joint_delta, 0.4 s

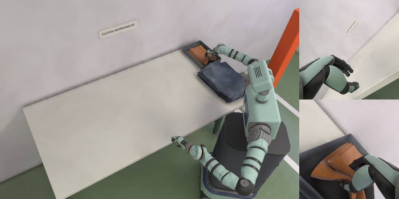R joints -22 67 37 83 73 -67 46, 311 -745 47, 2 -3 -100, 65 -76 4, 21, tips 12 23 104, 18 57 105, 4 57 105. L joints 38 84 -39 121 55 -20 38, 520 228 133, 40 -30 -86, -70 51 -50, 26, tips 13 -20 104, 18 -59 106, 4 -59 105. Torso joints 213. Base. Camera 590 1148 1554, 8 -66 -75, -99 -15 3

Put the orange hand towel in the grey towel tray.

R495524502488557455502510t501495501i500504500m500505500 L500500500500500500500499t500500500i500500500m500500500 B500500500
